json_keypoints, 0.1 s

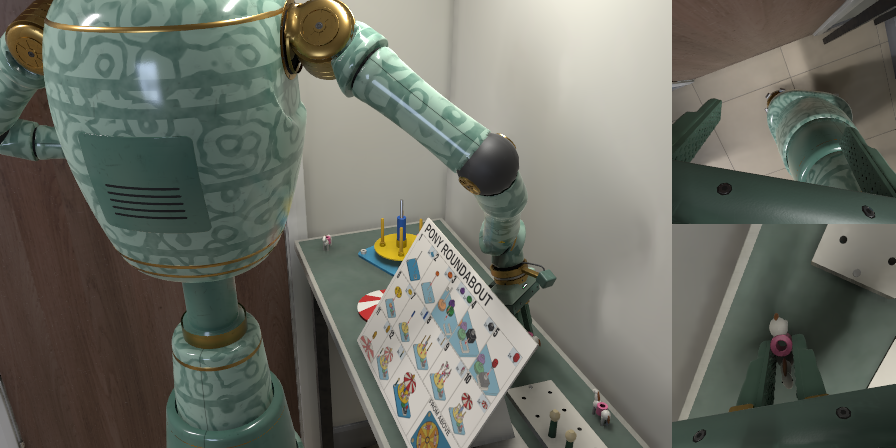R 105 -592 54, -15 -27 -95, -89 46 0, 17. L 235 199 177, 21 -3 -98, -12 -99 0, 110. Base. Camera -1022 -480 866, 87 19 -46, 20 -98 -4
{"right": {"points": [122.0, -559.7, 168.6, 120.9, -600.7, 54.4, 88.3, -583.8, 54.5]}, "left": {"points": [209.8, 201.8, 294.7, 227.7, 134.2, 177.5, 242.6, 263.3, 177.4]}, "base": [0.0, 0.0, 0.000]}

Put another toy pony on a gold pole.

{"right": {"points": [141.2, -558.1, 171.8, 126.9, -595.9, 57.9, 104.9, -577.5, 58.2]}, "left": {"points": [210.2, 201.9, 294.5, 227.9, 134.3, 177.3, 242.9, 263.4, 177.2]}, "base": [-0.1, 0.0, 0.000]}
